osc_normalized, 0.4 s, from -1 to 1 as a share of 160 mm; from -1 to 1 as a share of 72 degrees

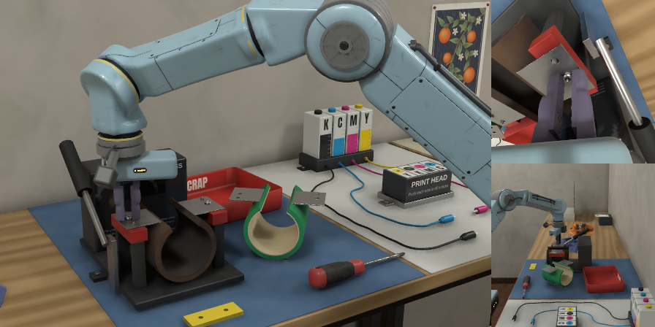R 473 463 126, 0 0 -100, 34 94 0, 10. Camera -409 760 497, 83 -47 -31, -49 -87 0

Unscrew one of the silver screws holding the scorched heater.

[-0.026, -0.003, -0.002, 0.002, 0.000, 0.680, 1.00]
